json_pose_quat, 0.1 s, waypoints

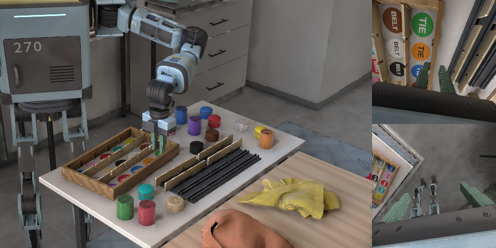R 385 -197 371, 0 0 -100, 0 -100 0, 110. L 439 350 85, 0 0 -100, 80 60 0, 22. Base. Camera 2035 0 1025, -86 24 -46, 25 97 3
{"right": {"position": [0.385, -0.197, 0.371], "rotation": [0.001, 1.000, 0.000, 0.001], "gripper": 0.110}, "left": {"position": [0.439, 0.350, 0.085], "rotation": [0.000, 0.450, 0.893, -0.001], "gripper": 0.022}, "base": [0.000, 0.000, 0.000]}

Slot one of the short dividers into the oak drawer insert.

{"left": {"position": [0.470, 0.411, 0.084], "rotation": [0.000, 0.458, 0.889, 0.000]}}
